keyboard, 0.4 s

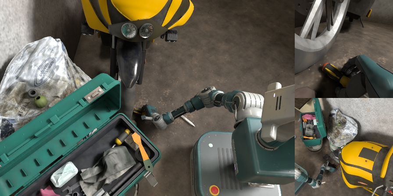R -31 1336 652, -50 86 13, 4 -13 99, 43, tips 15 18 124, 21 76 125, 4 76 125, -12 77 122, -28 79 109. Camera 1361, 0 86 50, 100 0 0

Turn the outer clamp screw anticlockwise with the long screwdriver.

> a1 f3 x7 thumb 0 5 0 index 0 -5 0 middle 0 -5 0 ring 0 -5 0 little 0 -4 0
